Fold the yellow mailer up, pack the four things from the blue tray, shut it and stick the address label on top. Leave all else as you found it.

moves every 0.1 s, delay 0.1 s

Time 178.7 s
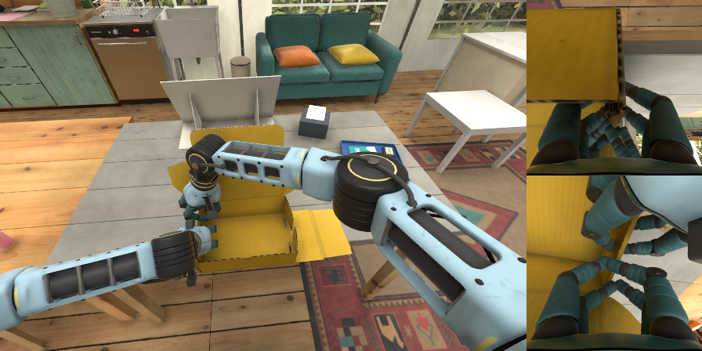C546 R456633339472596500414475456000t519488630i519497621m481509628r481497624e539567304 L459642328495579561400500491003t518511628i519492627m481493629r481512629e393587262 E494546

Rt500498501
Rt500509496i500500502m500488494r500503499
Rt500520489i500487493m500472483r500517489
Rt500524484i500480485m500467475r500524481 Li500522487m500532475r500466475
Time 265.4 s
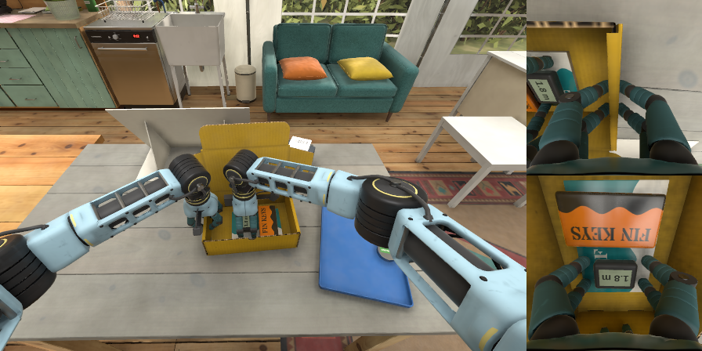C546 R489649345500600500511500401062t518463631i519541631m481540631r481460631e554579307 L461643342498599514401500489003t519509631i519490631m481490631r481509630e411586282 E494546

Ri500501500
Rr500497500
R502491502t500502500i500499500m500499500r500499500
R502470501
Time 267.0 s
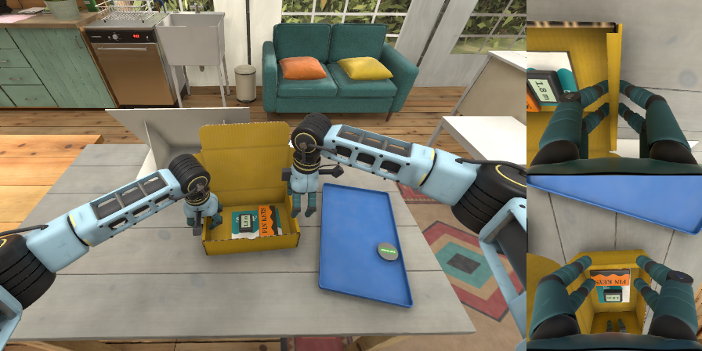C546 R531625345500600500505500400058t518462631i519537631m481537631r481463631e596569301 L461643341498599514401500489003t519509631i519490631m481490631r481509630e411586281 E494546

R569503488499505500500
R567505482499506500500
R566508477499506499500
R564511475499506499500
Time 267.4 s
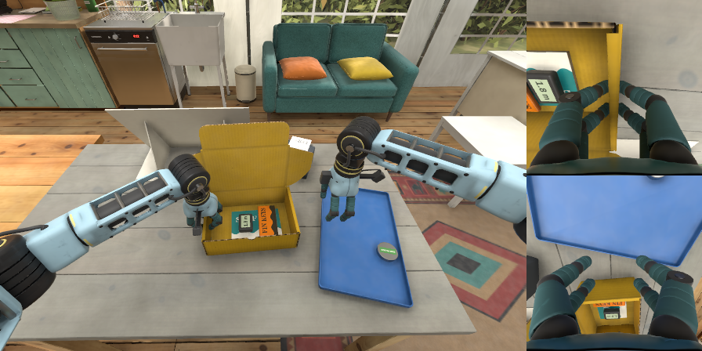C546 R553626341500600501500501400058t518462631i519537631m481537631r481463631e612567288 L461643342498599514401500489003t518509631i519490631m481490631r481509630e411586281 E494546

R563516474499506500500
R561522474499506500500
R559528474499506500500
R558531475499506499500
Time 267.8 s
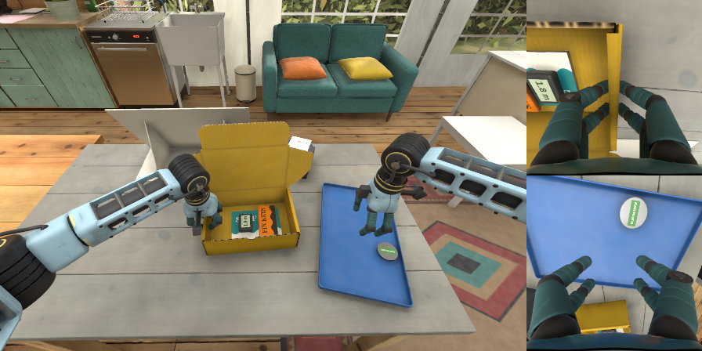C546 R573631332500600501493500400058t518462631i519537631m481537631r481463631e623564273 L461643342498599514401500489003t518509631i519490631m481490631r481509630e411586282 E494546

R547527480499505499500
R530518488
hold
R504504500500500500500
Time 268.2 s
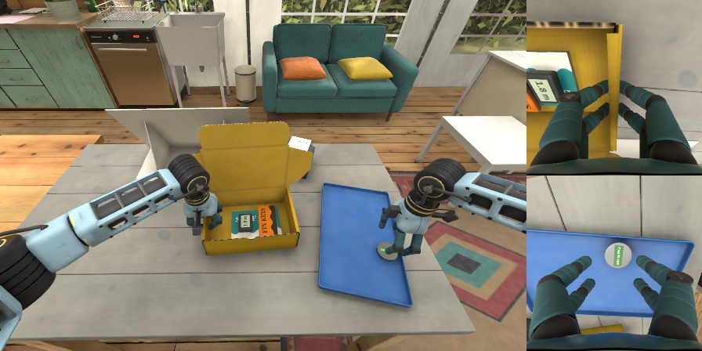C546 R587638326500600500488500401058t518462631i519537631m481537631r481463631e626563265 L461643342498599514401500489003t518509631i519490631m481490631r481509630e410586282 E494546

hold
hold
R500518500
R500533499
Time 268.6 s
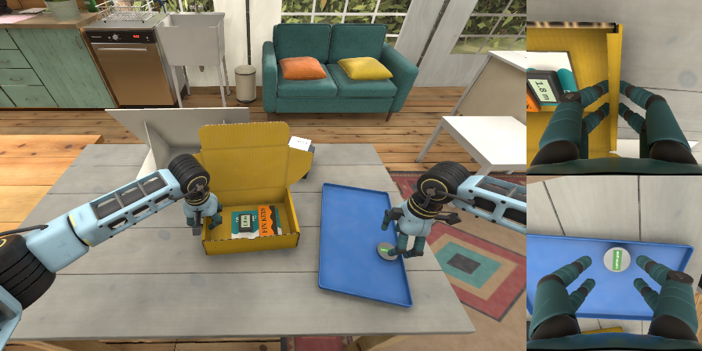C546 R588639326500600500488500401058t518462631i519537631m481537631r481463631e626563265 L461643342498599514401500489003t518509631i519490631m481490631r481509630e411586282 E494546

R500541499
R500537500
R500524501
hold
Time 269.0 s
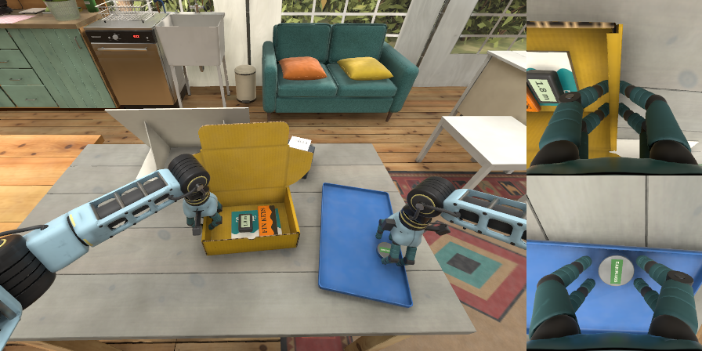C546 R587651325500600500488500401058t518462631i519537631m481537631r481463631e625566268 L461643342498599514401500489003t518509631i519490631m481490631r481509630e411586282 E494546

R501505501
Rt500505500i500495500m500495500r500505500
hold
hold
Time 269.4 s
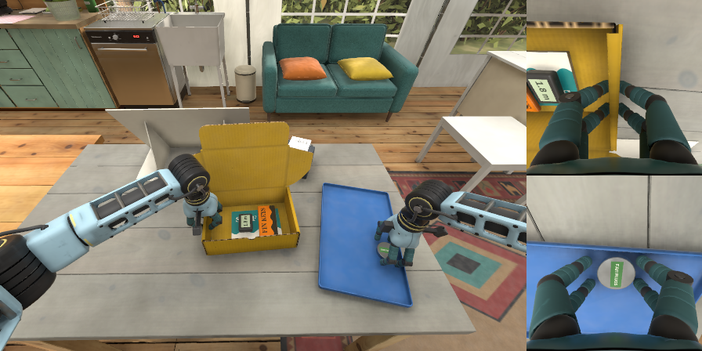C546 R587651325500600500488500401054t518465631i519535631m481535631r481465631e625566268 L461643342498599514401500489003t518509631i519490631m481490631r481509630e411586282 E494546

Rt500505500i500495500m500495500r500505500
Rt500505500i500495500m500495500r500505500
Rt500505500
Rt500505500i500495500m500495500r500505500
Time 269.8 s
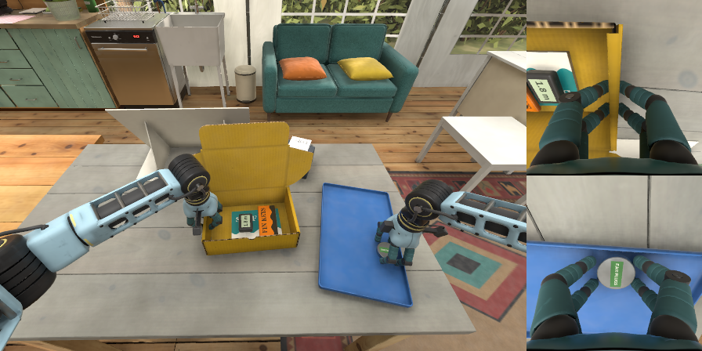C546 R587651325500600500488500401047t518470631i519532631m481532631r481469631e625566268 L461643342498599514401500489003t518509631i519490631m481490631r481509630e411586282 E494546

Rt500505500i500495500
Rt500505500m500496500r500505500
Rt500505500i500501500m500495500
Rt500499500i500501500m500500501r500504500
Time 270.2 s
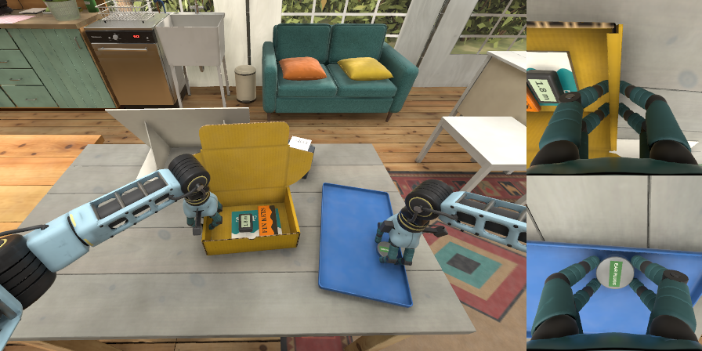C546 R587651325500600500488500401041t518474631i519530631m481530631r481473631e625566268 L461643342498599514401500489003t518509631i519490631m481490631r481509630e411586282 E494546

Rt500502500i500496500m500496500
Rt500509498i500484497m500485497r500513497
Rt500516495i500476493m500476493r500523493
Rt500517494i500474492m500473491r500526491
hold
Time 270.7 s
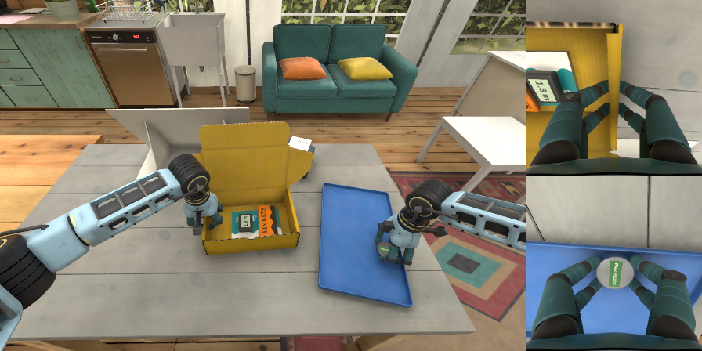C546 R587651325500600500488500401036t519476630i519527631m481527631r481475631e625566268 L461643342498599514401500489003t518509631i519490631m481490631r481509630e411586282 E494546

Rr500524491
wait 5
R501483502
R498461505
R486448512500498500500
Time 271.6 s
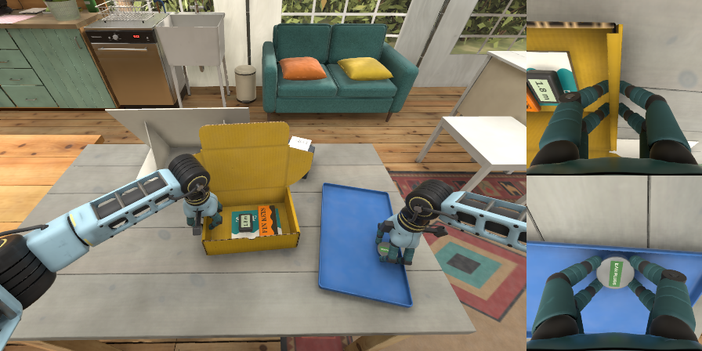C546 R587648325500600500488500401035t519476630i519527631m481527631r481476630e626565266 L461643342498599514401500489003t518509631i519490631m481490631r481509630e411586282 E494546

R471450518499495500500
R457460525499493500500e487501530
R448469529499492500500e479503542
R443477531500492500500
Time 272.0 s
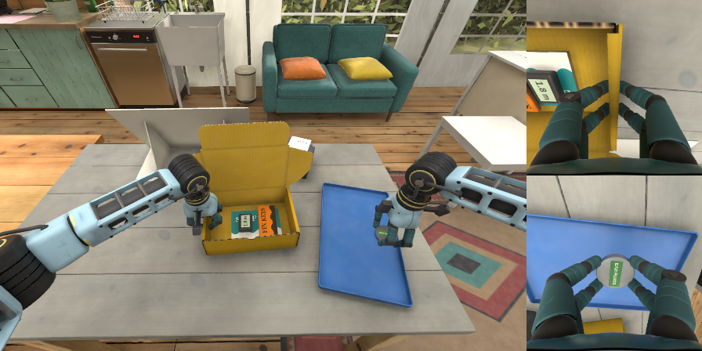C546 R577632331500600500493500400035t519476630i519527631m481527631r481476630e622565274 L461643342498599514401500489003t518509631i519490631m481490631r481509630e411586282 E494546

R441484532500492500500
R439490531500492500500
R438494531500492500500
R436497527500493501500
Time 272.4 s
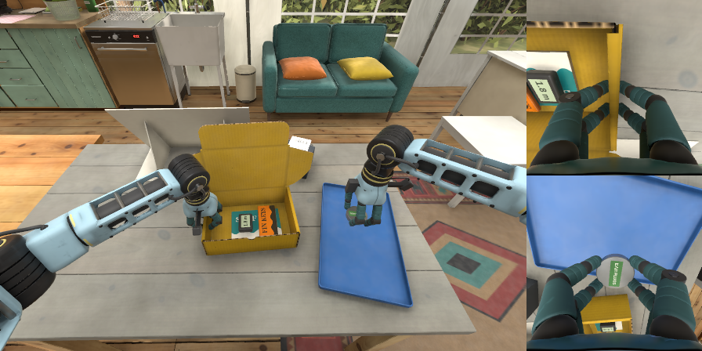C546 R557626340501600499502499400035t519476630i519527631m481527631r481476630e610567290 L461643342498599514401500489003t518509631i519490631m481490631r481509630e411586282 E494546

R434499522501494501500
R433501515501496501500
R432502510501497500500
R431502505
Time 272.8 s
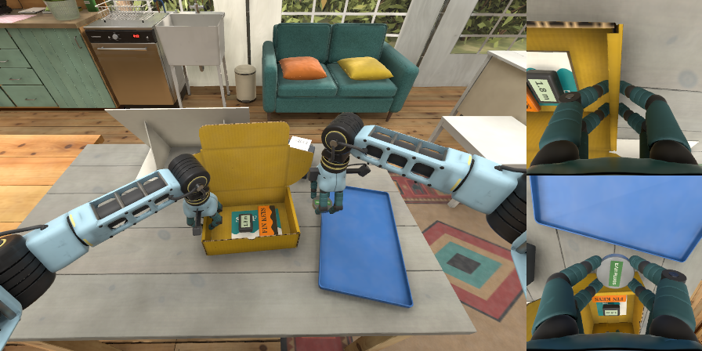C546 R535625347500600499509499400035t519476630i519527631m481527631r481476630e594570302 L461643341498599514401500489003t518509631i519490631m481490631r481509630e411586281 E494546

R431503502 Lt501477487i500538471
R433509500501499501500
R439517499
R458536500501499501500
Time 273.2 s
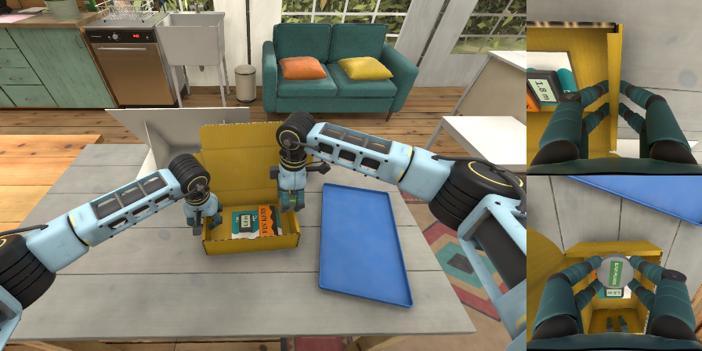C546 R513627347501600499510499401035t519476630i519527631m481527631r481476630e576571308 L461643341498599514401500489003t519509631i519490631m481490631r481509630e411586281 E494546

R477551500
R493555501
R499548501t499511497i501481494m501481494r501518494
R501532501t500504500i500493499m500493499r500506499
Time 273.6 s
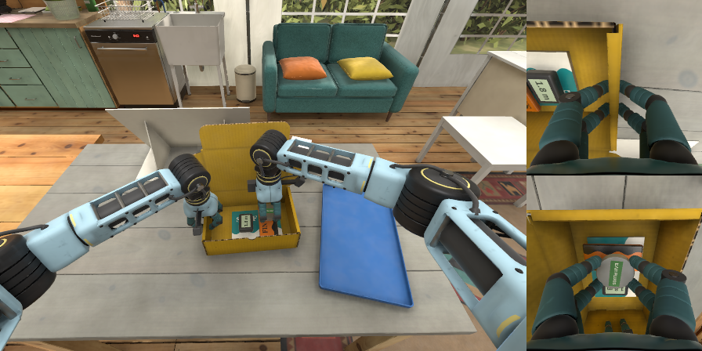C546 R504641347501600499511499401035t519476630i519527631m481527631r481476630e569578307 L461643341498599514401500489003t519509631i519490631m481490631r481509630e411586281 E494546

Rt500499500i500501500m500501500r500499500
Rt500497500i500503500m500503500r500497500
R502504501t500496500i500505500m500505500r500496500
Rt500493500i500506500m500506500r500493500
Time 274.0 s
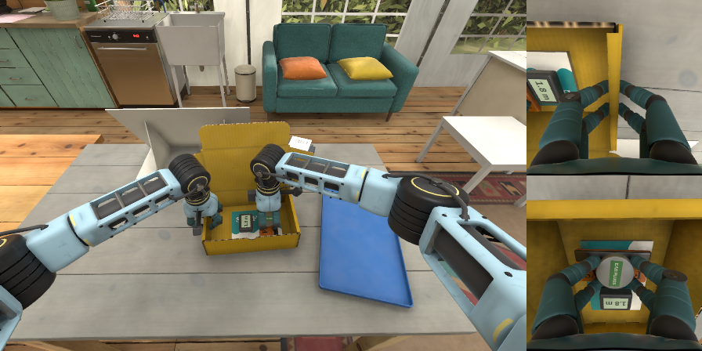C546 R504646347500600500511500401041t519473630i519530631m481530631r481473631e569579307 L461643342498599514401500489003t519509631i519490631m481490631r481509630e411586281 E494546

Ri500505500m500506500r500492500
Ri500505500m500506500r500492500
Rr500494500
Rm500504501
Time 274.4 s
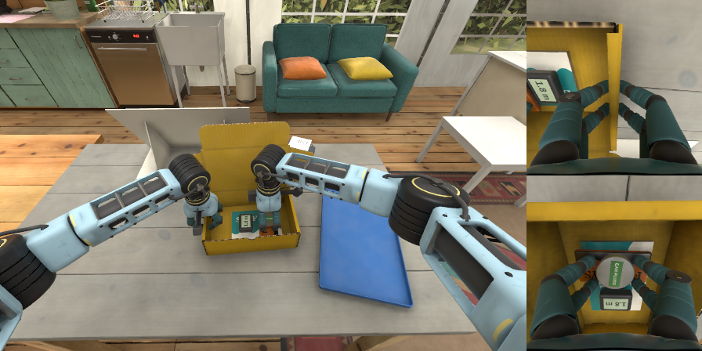C546 R504646347500600500511500401051t519467630i519535631m481534631r481466631e569579307 L461643342498599514401500489003t519509631i519490631m481490631r481509630e411586282 E494546

Rt499500501r500497501
Rt499502500i500497500m500498500r500502500
Rt500505499i500491499m500492499r500510499
Rt500508499i500485498m500486498r500515498
hold
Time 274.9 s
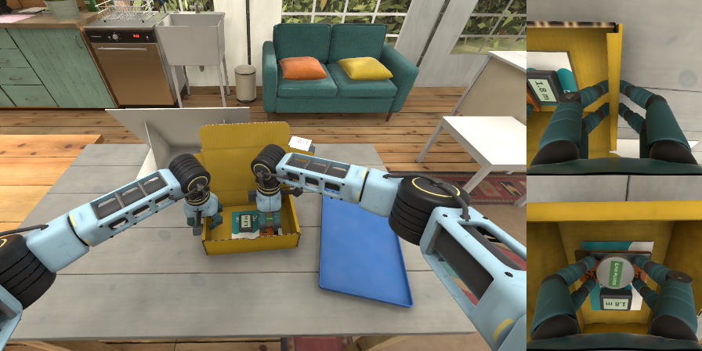C546 R504646347500600500511500401045t519470630i519531630m481532630r481468630e569579307 L461643342498599514401500489003t519509631i519490631m481490631r481509630e411586282 E494546

Rt500495501i500504501m500503501r500496501
Rt500493501i500507501m500507501r500493501
Rt500493501i500508501m500508501r500493501
Rt500495501i500504501m500507501r500494501
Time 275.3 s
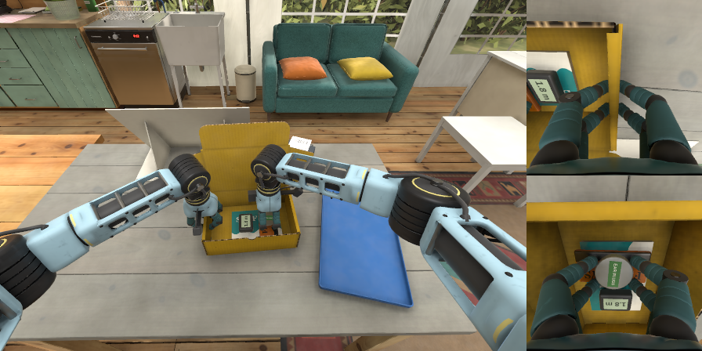C546 R504646347500600500511500401047t519468631i519531631m481531631r481468631e569579307 L461643342498599514401500489003t519509631i519490631m481490631r481509630e411586282 E494546

R501491502i500503501
R501470503
R501448502501500500500t500511500i500488500m500489500r500511500
R501436500502500500500i500488500
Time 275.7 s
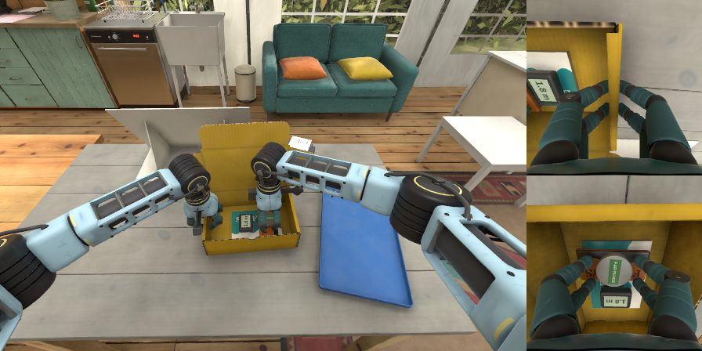C546 R504641347500600500511500401054t519465632i519534632m481536631r481464632e571576308 L461643341498599514401500489003t519509631i519490631m481490631r481509630e411586281 E494546

R500433497506500501500t500512499i500488499m500488499r500512499
R499432495510500501500t500508498i500489497m500490498r500511497
R498432493513500501500t500517494i500474490m500475491r500526490
R497432492514500501500t500504499i500494499m500494499r500506499
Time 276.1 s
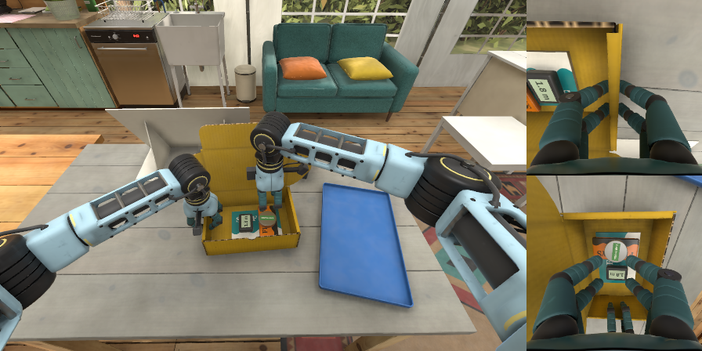C546 R504618346499600509511509401023t519480630i519519630m481521630r481480630e576567309 L461643341498599514401500489003t519509631i519490631m481490631r481509630e411586281 E494546

R496433496514500501500t500496502i500506503m500504502r500495503
R495434503514500501500
R494435513514500501500r500493502
R493437521513500501500
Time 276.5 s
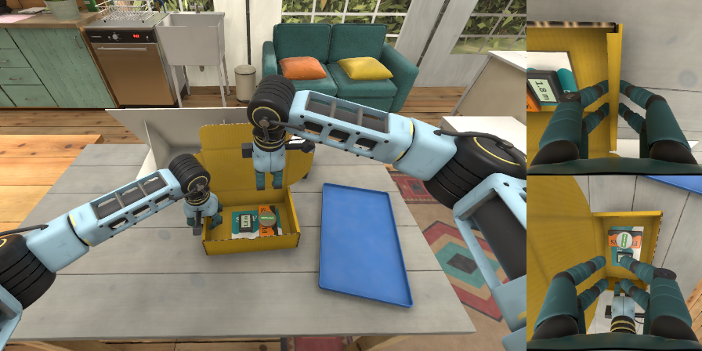C546 R502595345497597526510526404023t519480631i519518631m481519631r481481631e577557310 L461643342498599514401500489003t519509631i519490631m481490631r481509630e411586282 E494546

R493441528512500501500i500502500
R493445533511500501500
R493458537509500501500
R494477540
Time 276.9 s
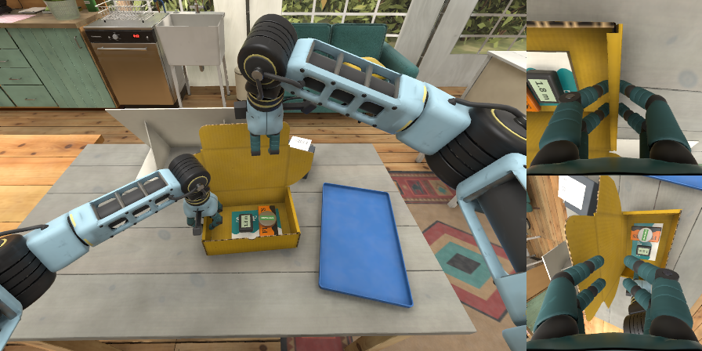C546 R499575354496592539510539408026t519479631i519521631m481520631r481479631e572548310 L461643342498599514401500489003t519509631i519490631m481490631r481509630e411586282 E494546

R496499535
R499517525
R500529515
R501534509
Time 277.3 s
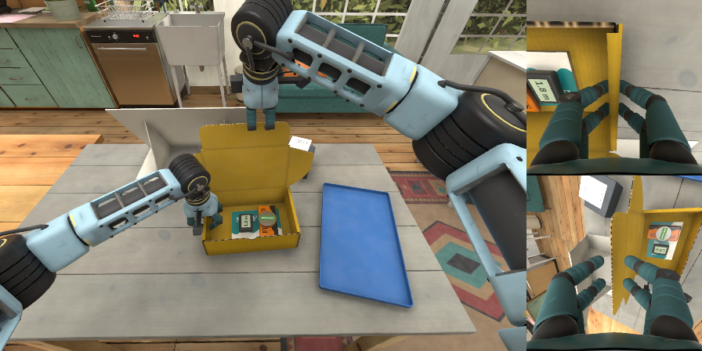C546 R498574364496591541510541409026t519479631i519521631m481520631r481479631e568548310 L461643341498599514401500489003t519509631i519490631m481490631r481509630e411586281 E494546

R501530505
R501520503
R501510502
hold
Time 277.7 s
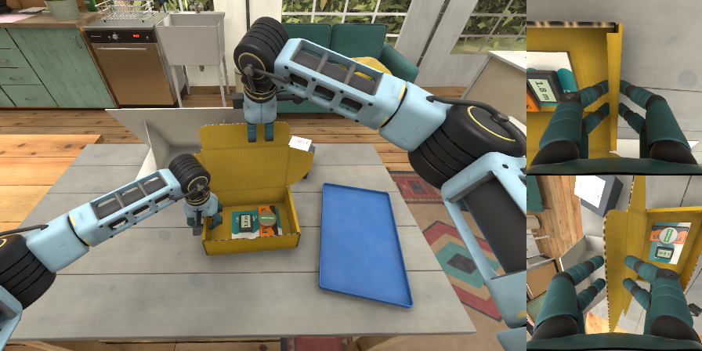C546 R498582366496591542510542410026t519479631i519521631m481520631r481479631e568551311 L461643341498599514401500489003t519509631i519490631m481490631r481509630e411586281 E494546

Rt500505500i500494500m500495500r500504500
hold
Rt500505500m500495500r500504500
Rt500505500i500494500m500495500r500504500
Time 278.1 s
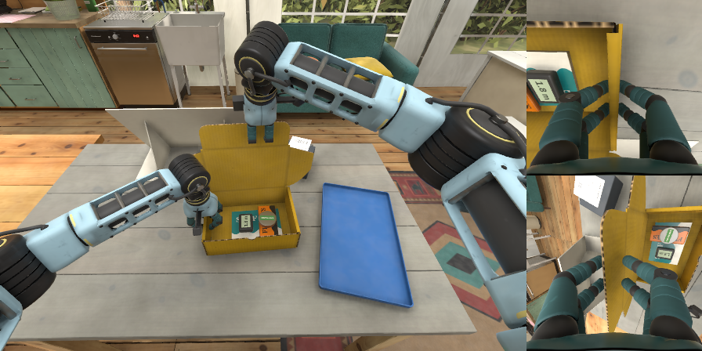C546 R498582366496591542510542410017t519483631i519517631m481517631r481482631e568551311 L461643341498599514401500489003t519509631i519490631m481490631r481509630e411586281 E494546

Rt500505500i500494500m500495500r500504500
Rt500505500i500494500m500495500r500504500
Rt500505500i500494500m500495500r500504500
Rt500506500i500494500m500495500r500504500
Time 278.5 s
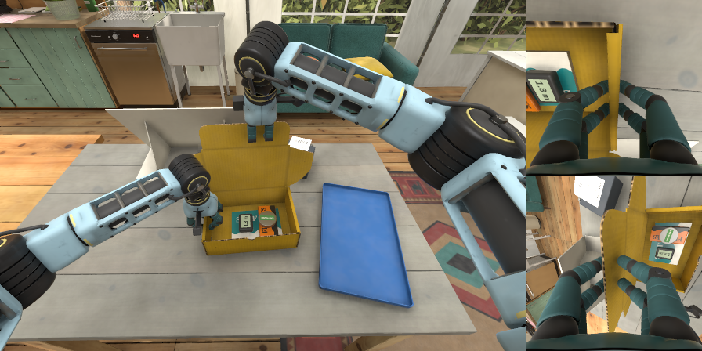C546 R498582366496591542510542410005t519489631i519510631m481511631r481487631e568551311 L461643341498599514401500489003t519509631i519490631m481490631r481509630e411586281 E494546

Rt500504500i500494500m500495500r500504500
Rt500500499i500500499m500497500r500504500
Rm500500499r500502500
Rt500513494i500482491m500484492r500514493
Rt500523488i500468480m500471481r500528483
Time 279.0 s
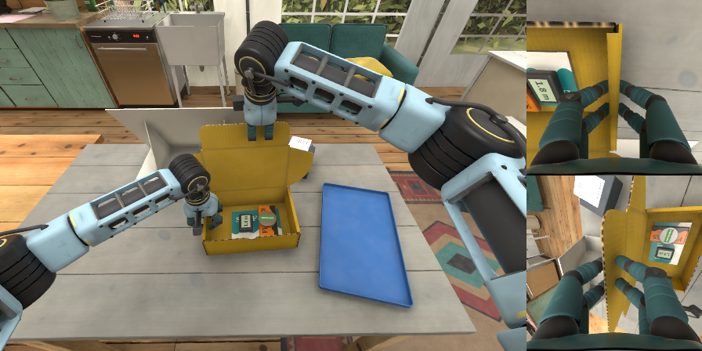C546 R498582366496591542510542410003t519490631i519509631m481509631r481490631e568551311 L461643341498599514401500489003t519509631i519490631m481490631r481509630e411586281 E494546

Rt500529482i500460470m500462471r500536473
Ri500462471m500464472
Rm500465473
hold
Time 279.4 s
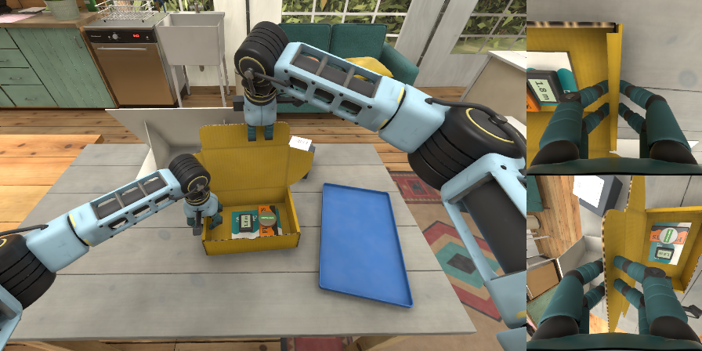C546 R498583366496591541510542410000t519493631i519506630m481506630r481492630e568551311 L461643341498599514401500489003t519509631i519490631m481490631r481509630e411586281 E494546

hold
hold
hold
R501500502
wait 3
R502501492508500501500
R502501483516500502500
R503503478521499503500
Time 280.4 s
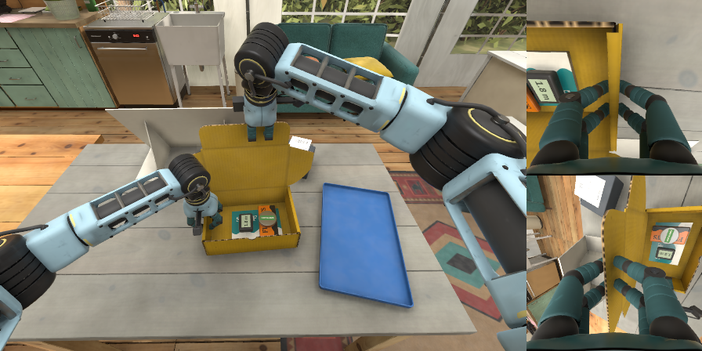C546 R498582364496588548510548413000t519493631i519506630m481506630r481492630e572552310 L462643341498599514401500489003t519509631i519490631m481490631r481509630e411586281 E494546

R503504479523499504500
R502507484523499503500
R501510490524500503500e509502498
R501516493523500503500
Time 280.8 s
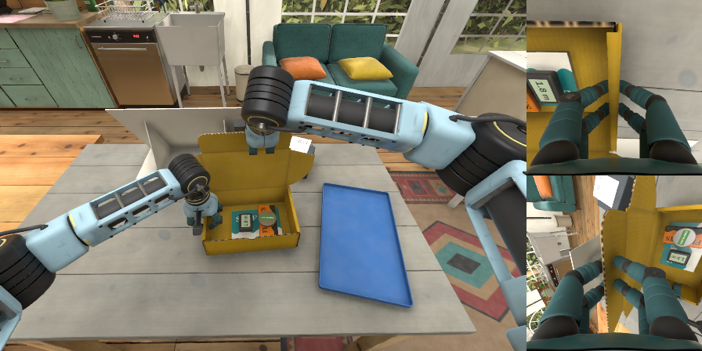C546 R498584358493572569508569428000t519492631i519506630m481506630r481492630e579554309 L461643342498599514401500489003t519509631i519490631m481490631r481509630e411586281 E494546

R501521493522500503500t500521488i500471481m500472482r500528481
R501523493517499502500t500508497i500489495m500490495r500511495
R501524494512499502500t500499500i500502500m500502500r500499500
R501524495506500501500t500498500i500504501m500504501r500498500
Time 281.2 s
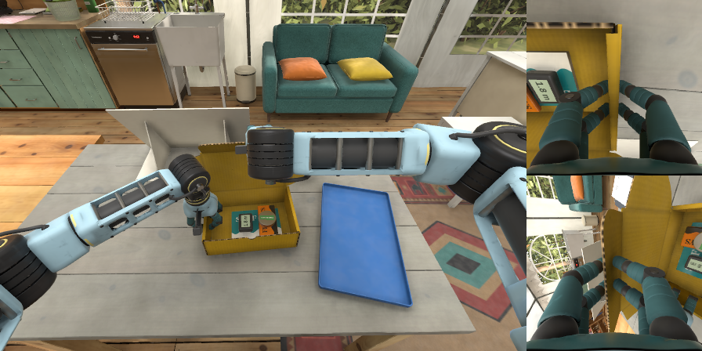C546 R498588356490555583506584446000t519490632i519505630m481505629r481490631e582557309 L461643342498599514401500489002t519509631i519490631m481490631r481509630e411586282 E494546

R501521495t500501499i500503500m500502500r500501499
R502519494501500500500t500500499i500503500m500503500r500500499
R502518493t500492499i500511500m500510500r500492499
R502520494t500487500i500514501m500514501r500486500
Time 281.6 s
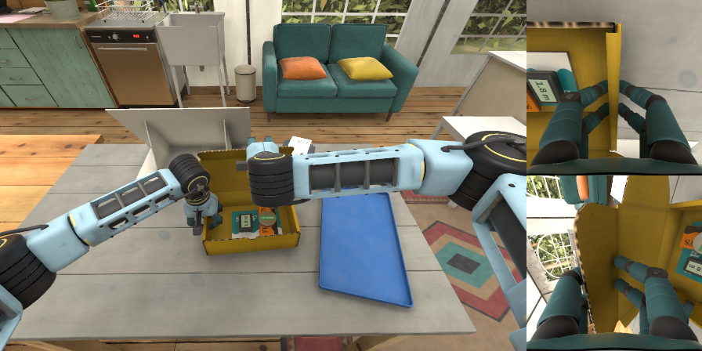C546 R499593353490552585506585448008t519486631i519510630m481510630r481486631e583560308 L461643342498599514401500489002t519509631i519490631m481490631r481509630e411586282 E494546

R502522496t500488499r500486500
R502525499t500492499r500490500
R501527502r500495500
R501530507t500505499i500493498m500494499r500507499
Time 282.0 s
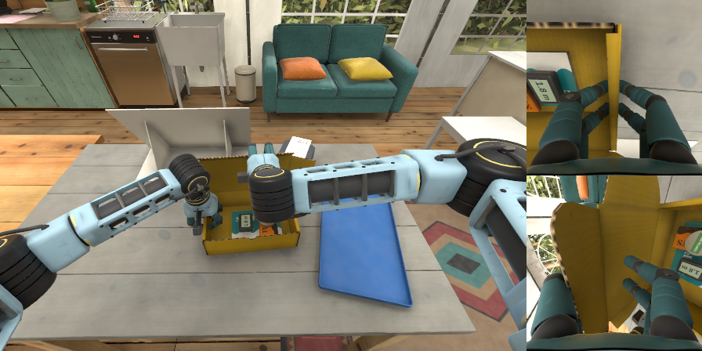C546 R499599352490551585505586449037t519468631i519521631m481521631r481468631e582563308 L461643342498599514401500489003t519509631i519490631m481490631r481509630e411586282 E494546

R501531510t500518496i500479492m500481493r500525494
R501529510t500532491i500467483m500468484r500543485
R501525508t500540487i500466479m500466479r500552477
R501504505499500500500i500479486m500478486 L501503504
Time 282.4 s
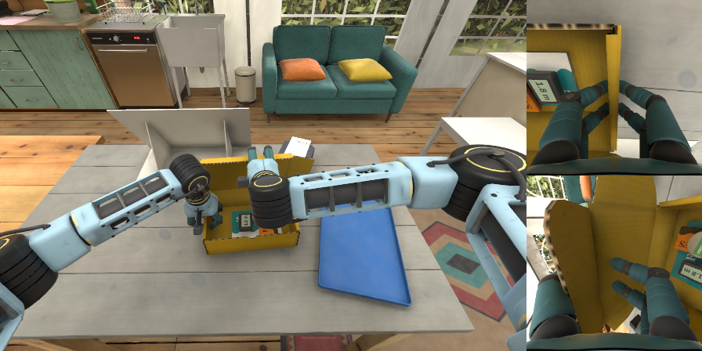C545 R498601355490548587504588453007t519469630i519492618m481493618r481469631e582565310 L461643344498599515401500489002t518509631i519490631m481490631r481509630e412587284 E494546

R501505504499500500500t500534488i500494497m500493496 Lt500473483i500537472m500537472r500464473
R501509503i500503504m500503504r500542479
hold
R501513502
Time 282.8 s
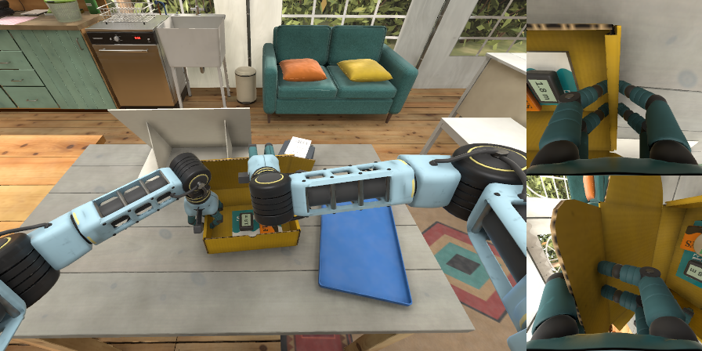C545 R499598356490546588504589454000t519478629i519488615m481489615r481479630e583564310 L462643344499599514401500489002t518508631i519490631m481490631r481509630e412586284 E494546

Rt500523490r500535481
Rt500517494i500506506m500506506r500527488
R501513501t500511497i500507506m500507506r500517494 L501504503500500500500
R502509498t500504499i500501501m500501501r500506498 L501504503500500497500
